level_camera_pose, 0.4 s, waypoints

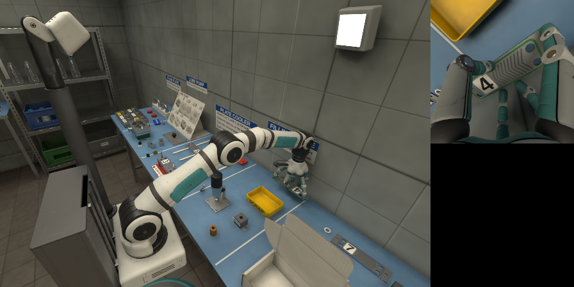R 387 701 789, 0 100 0, 83 0 56, 49, tips 0 -33 146, 90 -29 145, 18 27 146, -18 27 146, -90 -29 145. Base. Camera 786, 0 51 86, 100 0 0
R597675447500600500583500556049t500500500i500500500m500500500r500500500l500500500 B500500500

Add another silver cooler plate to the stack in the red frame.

R581663455514599509551485585035t500508497m498495498r502494498
